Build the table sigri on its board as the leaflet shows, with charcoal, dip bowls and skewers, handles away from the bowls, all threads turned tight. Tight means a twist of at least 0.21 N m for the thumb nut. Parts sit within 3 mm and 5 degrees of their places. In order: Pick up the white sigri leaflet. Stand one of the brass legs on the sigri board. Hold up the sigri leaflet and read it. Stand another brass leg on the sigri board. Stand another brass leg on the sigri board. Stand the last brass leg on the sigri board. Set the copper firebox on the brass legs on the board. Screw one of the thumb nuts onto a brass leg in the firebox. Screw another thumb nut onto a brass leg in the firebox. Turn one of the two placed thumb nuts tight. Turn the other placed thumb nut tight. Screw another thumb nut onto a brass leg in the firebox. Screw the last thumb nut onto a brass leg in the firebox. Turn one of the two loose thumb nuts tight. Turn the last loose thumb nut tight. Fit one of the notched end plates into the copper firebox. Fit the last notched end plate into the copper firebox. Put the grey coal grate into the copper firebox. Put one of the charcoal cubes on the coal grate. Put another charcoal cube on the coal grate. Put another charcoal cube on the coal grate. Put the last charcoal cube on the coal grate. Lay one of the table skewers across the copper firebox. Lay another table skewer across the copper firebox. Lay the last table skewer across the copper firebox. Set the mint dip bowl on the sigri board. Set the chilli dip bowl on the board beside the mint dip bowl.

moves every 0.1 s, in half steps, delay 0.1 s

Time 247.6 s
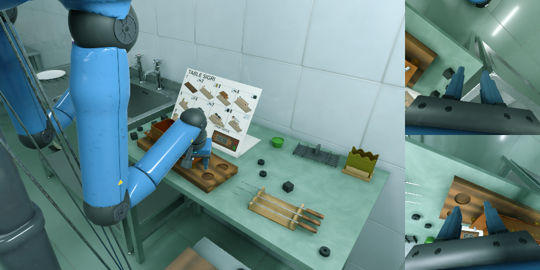C531 R495653449505593536401500513045e447615364 L397650518502599510402500521033e369617441

hold
hold
R531506481496508501500 L479516495507510498500
R560510455494516501500 L451530482515520496500
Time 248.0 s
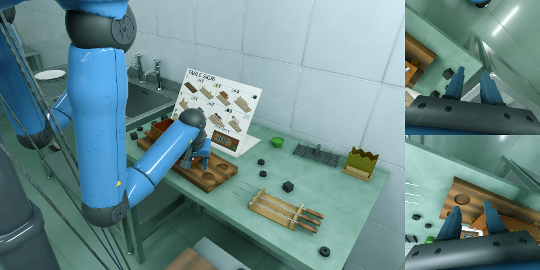C531 R496653448505593535401500514045e447615363 L397650518503599511403500523033e369617441

R574510440491520502500 L440534475520522495500
R580510433489522502500 L446530477518520494500
R584512434489524502500 L468516486511512498500
R587516437489524503500 L490506498504504501500
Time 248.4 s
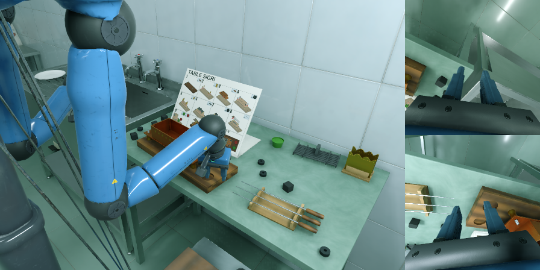C531 R513656435508596528404500529045e446616369 L385657513510597522407501537033e365616424

R589516439489524503500
R587514439489524503500
R585512436491524504500
R585512432491524504500
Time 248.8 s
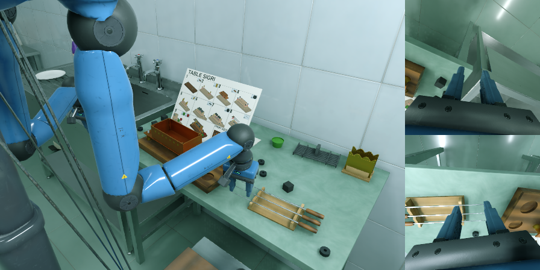C531 R532659421509598520411499546045e453617376 L385658514509597523407500538033e365615422

R585512432491524504500
R584512434491524504500
R584512436490524506500
R585514436490524506500
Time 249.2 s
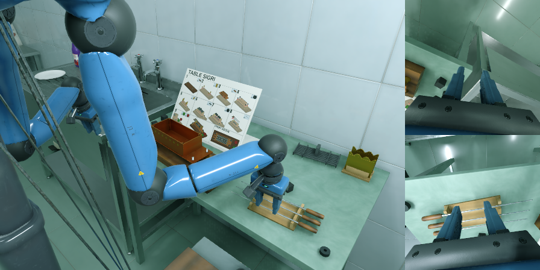C531 R551662406508599512421499562045e467616380 L384658513509597523407500538033e365615422

R585512438490524506500
R584512436490524506500
R582510436492524506500
R582510436492522506500
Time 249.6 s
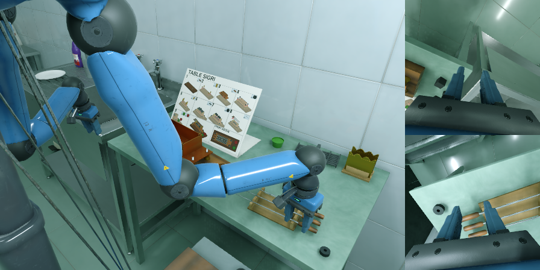C531 R569665392504600504434499575045e485612381 L385658513509597523407500538033e365615422

R576510442494520507500
R563508452495518505500
R538504472496512501500
R512500493498504500500
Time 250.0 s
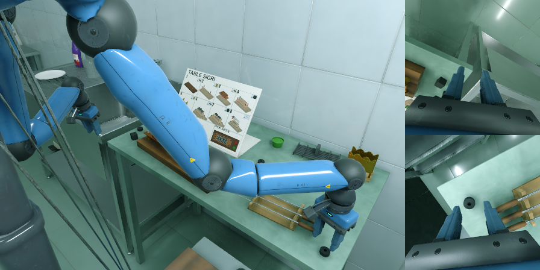C531 R585668380499600500445500584045e504604379 L385658513509597523407500538033e365615422

hold
hold
hold
R500500500
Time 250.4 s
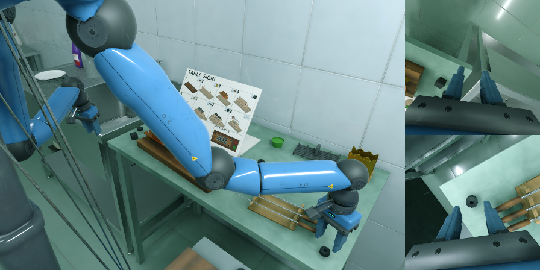C531 R585667380500600500446500584045e506603379 L384658513509597523407500538033e365615423

hold
hold
R500520498
R499540498
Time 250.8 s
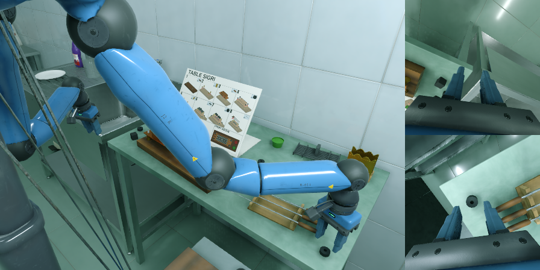C531 R585668380500600500446500584045e505603379 L385658513509597523407500538033e365615422

R499546498
R499544498500500500471
R500528498
hold
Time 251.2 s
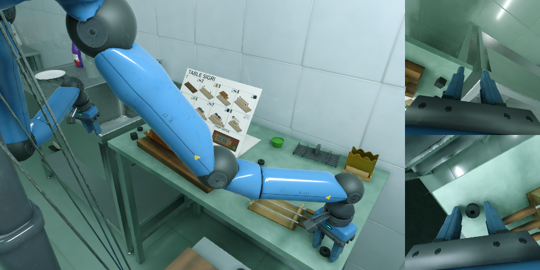C531 R585678380499600500446500584045e507602379 L385658513509597523407500538033e365615422

R500500500
hold
hold
hold
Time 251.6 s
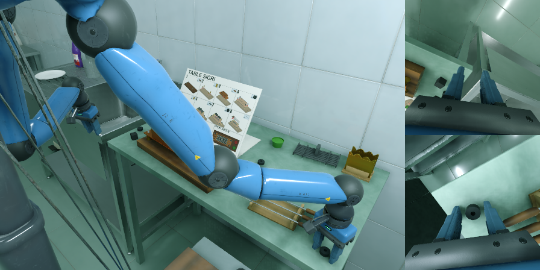C531 R585679380500600500446500584045e507602379 L384658513509597523407500538033e365615423

hold
hold
hold
R497468505
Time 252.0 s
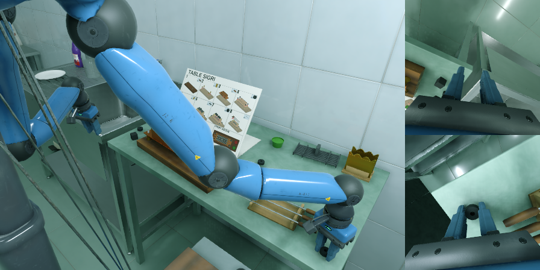C531 R585679380499600500446500584026e507602379 L385658513509597523407500538033e365615422

R488440514500498498500
R466442539500496498500
R441458564502494499500
R432470576502494499500
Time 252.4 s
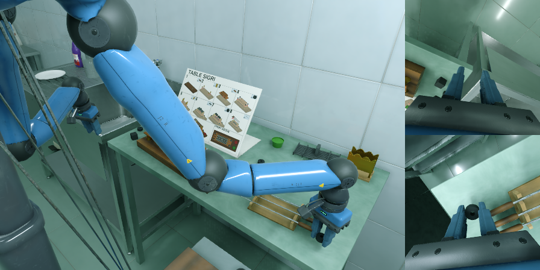C531 R580668386501600500444501583026e501605380 L385658513509597523407500538033e365615423

R429476579502492499500
R429480579502492499500
R429480579502492499500
R429480579502492499500
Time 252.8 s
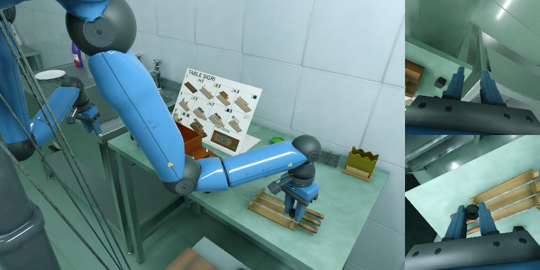C531 R564663403503600501440501580026e487612384 L384658513509597523407500538033e365615423

R429480579502492499500
R429480579502492500500
R429480579502494500500
R429480579502494499500
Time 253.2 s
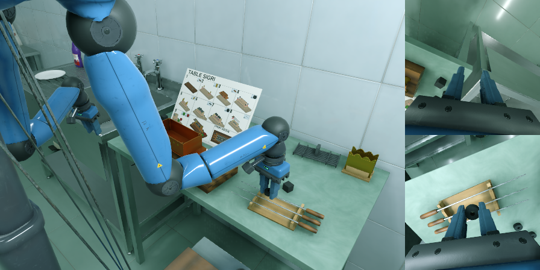C531 R549658421504600503435501576026e476614386 L384658513509597523407500538033e365615422

R429480579502492499500
R429480579502492499500
R429480579504492499500
R431480580504492499500
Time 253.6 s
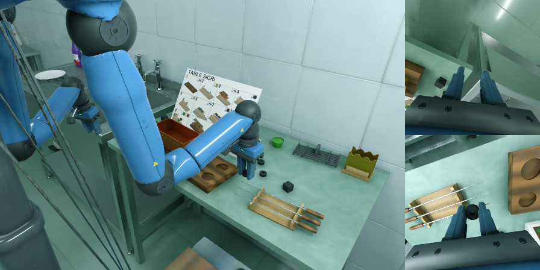C531 R533653438506600504431501572026e470615387 L385658513509597523407500538033e365615423

R429480579502492499500
R429478579502492499500
R431478580504492499500
R431480580504494499500
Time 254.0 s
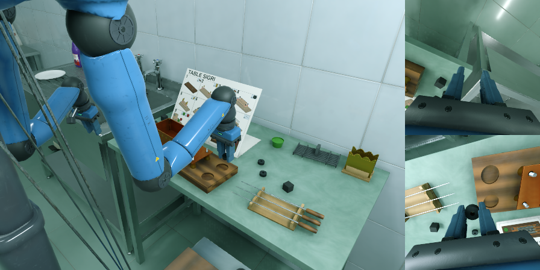C531 R518649456508599506427501568026e467615391 L384658513509597523407500538033e365615422

R429480579502494499500
R429478581502492500500
R429478579502492500500
R431480580502492499500
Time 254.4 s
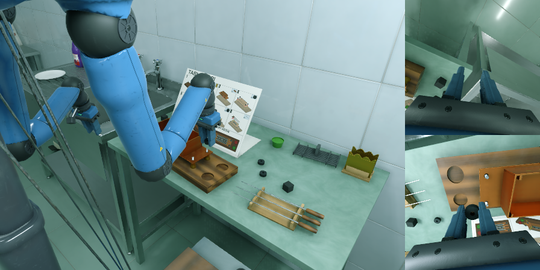C531 R502644474508599508423501564026e467614399 L385658513509597523407500538033e365615422

R429480579504492499500
R428482577504498501500
R424484574502504500500
R421490569500512502500
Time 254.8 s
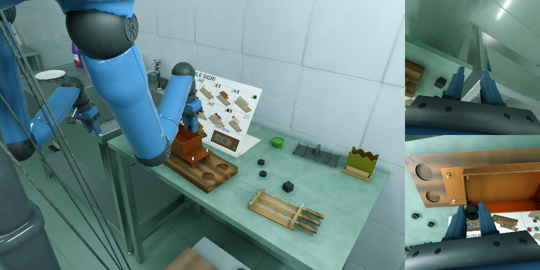C531 R486640491509599510421501562026e465610410 L385658513509597523407500538033e365615422

R418496566497520503500
R415500562497530505500
R412504557496538507500
R409508554496542507500
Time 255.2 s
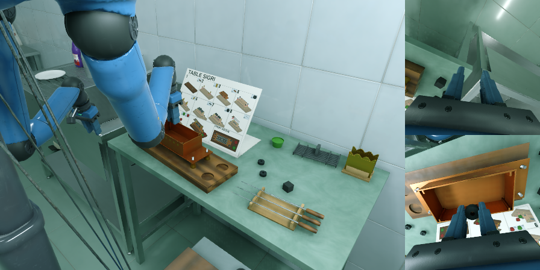C531 R468640505508599506434501575026e460604424 L384658513509597523407500538033e365615422

R409510554496544509500
R411516552498544510500
R416526549498542510500
R438542536500530508500
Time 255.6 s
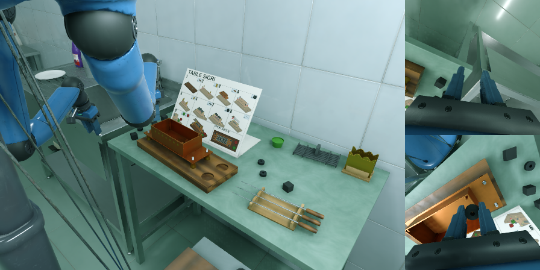C531 R447643517503600500463501593026e453595437 L384658513509597523407500538033e365615422

R464550522501518504500
R485534509501508502500
R498510501501502502500
hold
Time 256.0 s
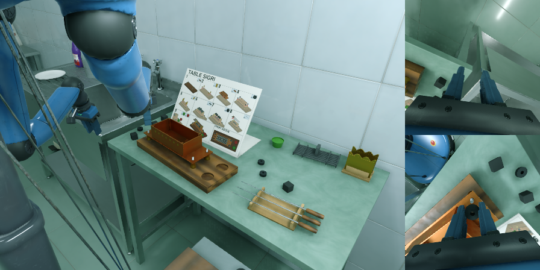C531 R440651522500600500474500597026e449589443 L384658513509597523407500538033e365615422

hold
hold
hold
R496514499
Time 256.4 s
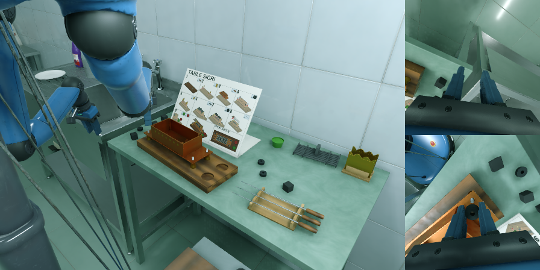C531 R440651522500600500475500597026e449590442 L385658513509597523407500538033e365615422

R495528497500500502500
R497534497
R500532498
R500526500
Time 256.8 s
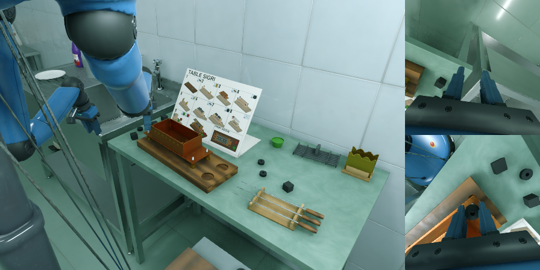C531 R439658521499600499475500597026e449589442 L384658513509597523407500538033e365615422

R500520500
R500512500
hold
hold
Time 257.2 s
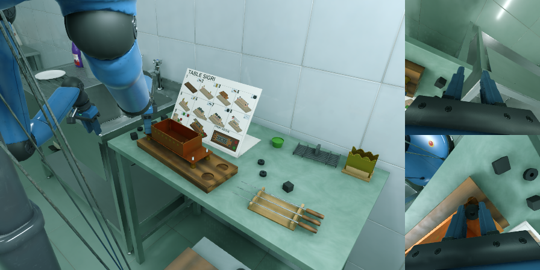C531 R440661521499600500475500597026e449589443 L385658513509597523407500538033e365615423

R500502500500500500510
hold
hold
hold
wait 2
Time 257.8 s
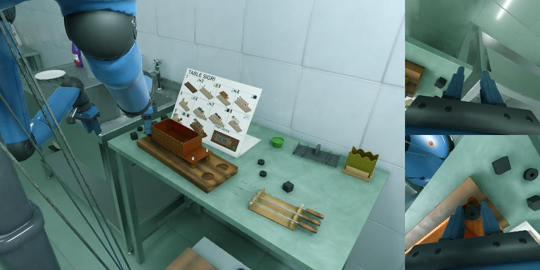C531 R440661521499600500475500597036e449589443 L384658513509597523407500538033e365615422

hold
hold
R500466500
R500430498
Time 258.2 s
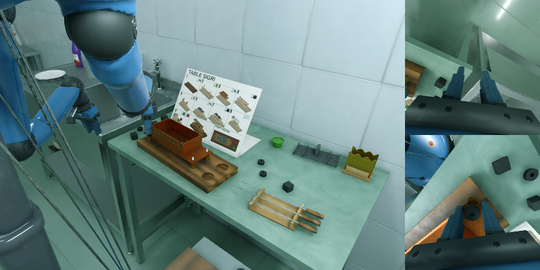C531 R440660521499600500475500597036e449589443 L384658513509597523407500538033e365615423

R507410498
R520408493499500498500
R554430482499498494500
R587464474500498492500
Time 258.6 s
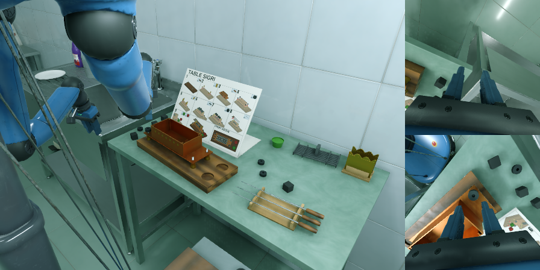C531 R443641520500600501474499597036e450591441 L384658513509597523407500538033e365615423

R604492470502498492500
R609508467502498492503
R607516466500498490500
R605516468500498490500
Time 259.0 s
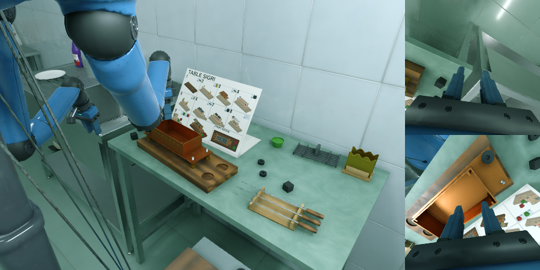C531 R466640514506600502473500596036e458597435 L385658513509597523407500538033e365615423

R602514469502498490500
R602514469502498490504
R605516468502498490500
R605516468502498490500
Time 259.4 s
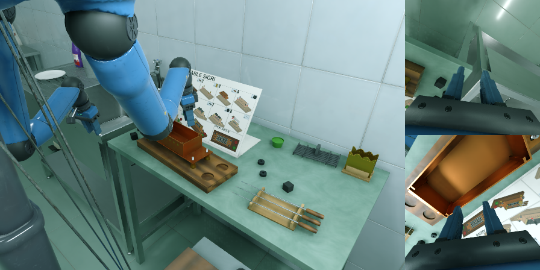C531 R489643507513599504471500596040e466601428 L384658513509597523407500538033e365615423

R604514470502498490500
R604514470502498490500
R605514468502498490500
R605514468502498490503
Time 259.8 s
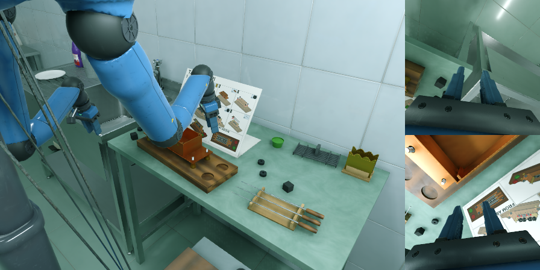C531 R513647500520598506469500595040e473603423 L385658513509597523407500538033e365615423

R602514469504498491500
R602516469504498491500
R605516468502498490500
R604518470502498490500
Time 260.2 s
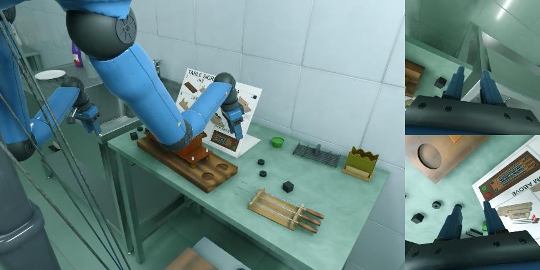C531 R536651493526596509468500595043e480604419 L384658513509597523407500538033e365615422

R597528472502498490500
R587542474502498492500
R558558483
R526562494503500497500
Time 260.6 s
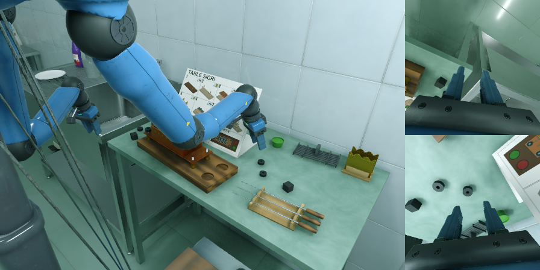C531 R557659487531594511467501594043e488602418 L385658513509597523407500538033e365615422

R507540498
R498514500
hold
hold
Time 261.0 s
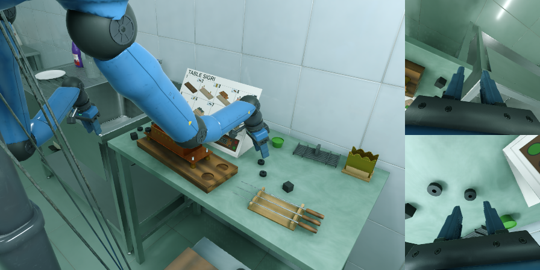C531 R559666486532594511467500594043e490601418 L385658513509597523407500538033e365615422

hold
hold
R500520498500482500500
R499538498500468500500
R499548496500472500500
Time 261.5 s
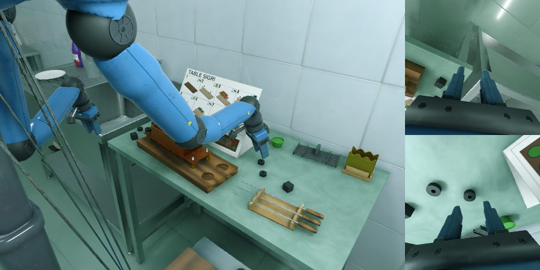C531 R559668486532594513461500592043e490601417 L385658513509597523407500538033e365615422

R500546498500480500472
R500530500500490500500
R500510500
hold
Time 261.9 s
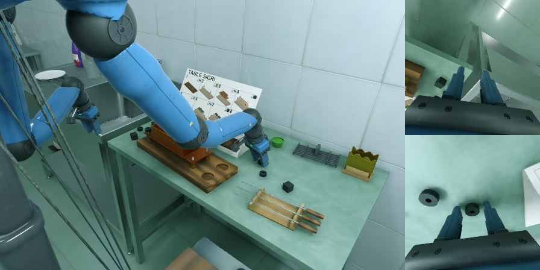C531 R559677486529594518447500585043e491601417 L385658513509597523407500538033e365615422

hold
hold
hold
hold
R486474497500494500500
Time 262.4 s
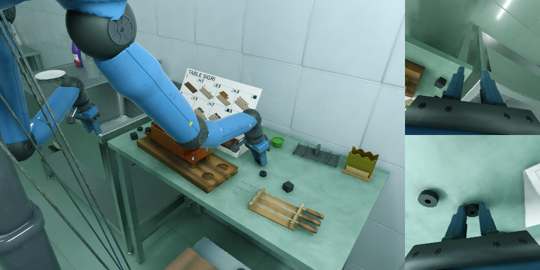C531 R559677486529594518447500585026e491601417 L384658513509597523407500538033e365615422

R468450494500486500500
R439450487500474500500
R412458483500462500500
R398464479500458500500
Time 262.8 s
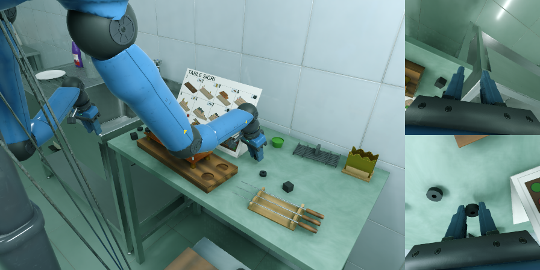C531 R551669484527594521438500579026e484606410 L385658513509597523407500538033e365615423

R396468479500456500500
R398470479500456502500
R398470479500456502500
R398470479500456502500
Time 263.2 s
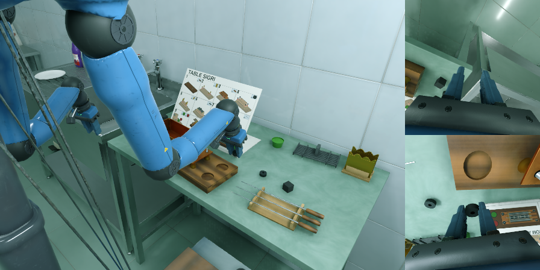C531 R529661479519594529416500554026e471613398 L384658513509597523407500538033e365615423

R396470479500456500500
R397470477500456500500
R398470477500456502500
R408472480500460502500
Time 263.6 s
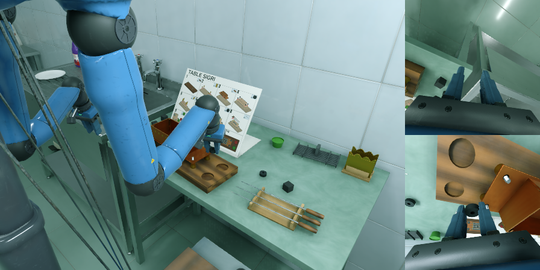C531 R506655474509594534403501524026e462616387 L385658513509597523407500538033e365615423

R424478483500468502500
R455488491500480502500
hold
hold
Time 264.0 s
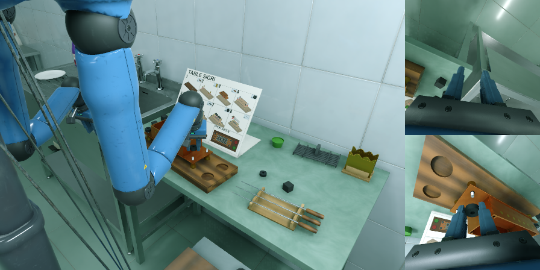C531 R490650471500594535400500501026e458617381 L384658513509597523407500538033e365615423

hold
hold
hold
R498514500500500498500
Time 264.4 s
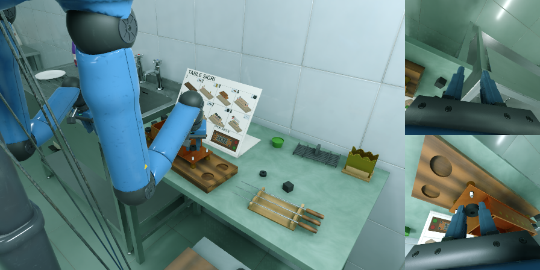C531 R490650471500594534400500500026e458617381 L385658513509597523407500538033e365615423

R498530501
R498534500
R500532500
R500528500
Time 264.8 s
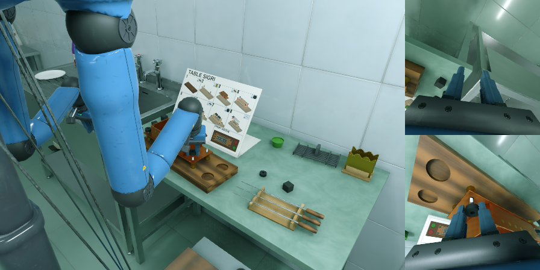C531 R490656471500594534400500500026e458617379 L384658513509597523407500538033e365615422

R500520500
R500510500
hold
hold
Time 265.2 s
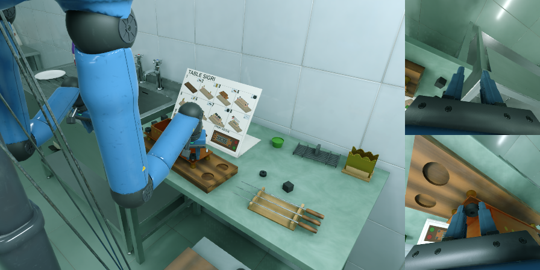C531 R490660471500594534400500500026e457617379 L384658513509597523407500538033e365615423

hold
R500502500498500500510
hold
hold
hold
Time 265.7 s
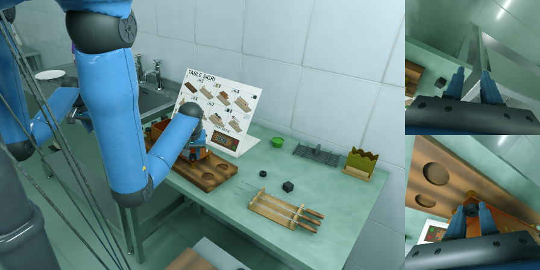C531 R490660471500594534400500500035e457617379 L384658513509597523407500538033e365615422

hold
hold
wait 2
R500472500 L526498504498484501500
R500448500498496500500 L555496509493466502500
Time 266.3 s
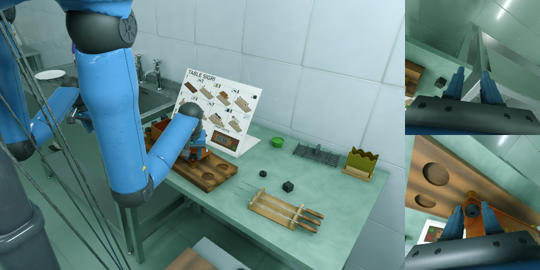C531 R490659471500594534400500500036e457617379 L385658513509597522407500536033e365615423

R498460500488480499500 L575494512489454502500
R498486501476462498500 L585492515490446500503
R500500502470452495500 L591492514488442499500
R502504500467448492503 L593494515486442499500
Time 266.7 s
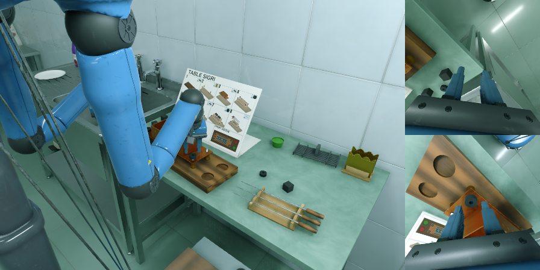C531 R489652471497598522402501480036e460616386 L402656516500599517400500500035e366617435

R502506499469452490500 L594492513488442497500
R502504499476460490500 L592490512489442495500
R501500496487476495500 L592490512489442493500
L592492512490442491500
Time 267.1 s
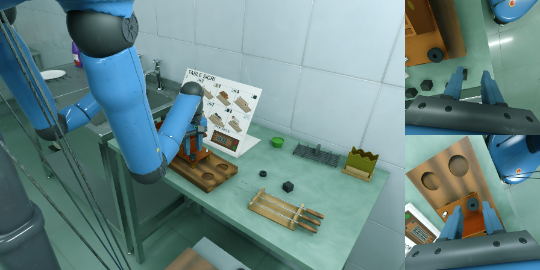C531 R490653471500600501414500448039e464615397 L423655519496600507410499456036e377616451

R500500498 L580492509492450492503
L566492508494460492500
L538496505497478495500
hold
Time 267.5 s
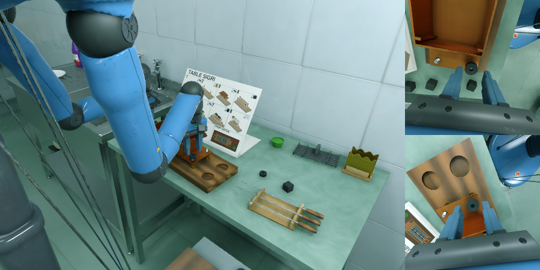C531 R490653471500600500415500447039e464614398 L440653521499600500431500428039e388612462

hold
hold
hold
R500500500
